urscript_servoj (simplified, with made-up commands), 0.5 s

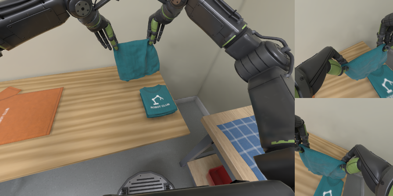R joints 94 24 -67 70 72 -74 42, 639 -63 354, -1 28 -96, 99 15 4, 3, tips 12 35 125, 18 52 126, 4 53 125, -13 47 122, -27 49 110. L joints 108 31 -90 85 76 -70 71, 612 87 351, 7 -29 -96, -99 -14 -3, 3, tips 15 -34 126, 21 -52 126, 4 -52 126, -13 -47 121, -28 -49 109. Torso joints 428. Base. Head -5 50. Camera 101 -6 592, 64 -6 -77, -9 -100 0
right: servoj([1.6427, 0.4107, -1.1695, 1.2296, 1.2632, -1.2959, 0.7384])
right: rq_move(247)
right: set_thumb([0.012, 0.035, 0.125])
right: set_index([0.018, 0.052, 0.126])
right: set_middle([0.004, 0.053, 0.125])
right: set_ring([-0.013, 0.047, 0.122])
right: set_little([-0.027, 0.049, 0.110])
left: servoj([1.8831, 0.5432, -1.5688, 1.4784, 1.3233, -1.2154, 1.2384])
left: rq_move(247)
left: set_thumb([0.015, -0.034, 0.126])
left: set_index([0.021, -0.052, 0.126])
left: set_middle([0.004, -0.052, 0.126])
left: set_ring([-0.013, -0.047, 0.121])
left: set_little([-0.028, -0.049, 0.109])
set_torso([0.428])
set_base([0.000, 0.000, 0.0000])
set_head([-0.0877, 0.8721])

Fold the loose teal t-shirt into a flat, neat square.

right: servoj([1.5828, 0.3831, -1.1458, 1.0081, 1.2953, -1.1987, 0.4995])
right: rq_move(255)
right: set_thumb([0.017, 0.059, 0.116])
right: set_index([0.019, 0.038, 0.120])
right: set_middle([0.005, 0.048, 0.123])
right: set_little([-0.027, 0.050, 0.109])
left: servoj([1.8002, 0.3956, -1.5904, 1.2982, 1.2497, -1.1444, 1.2650])
left: rq_move(255)
left: set_thumb([0.017, -0.061, 0.116])
left: set_index([0.020, -0.037, 0.120])
left: set_middle([0.005, -0.045, 0.122])
left: set_ring([-0.013, -0.046, 0.121])
left: set_little([-0.027, -0.049, 0.109])
set_base([0.000, 0.000, 0.0003])
set_head([-0.0898, 0.8716])
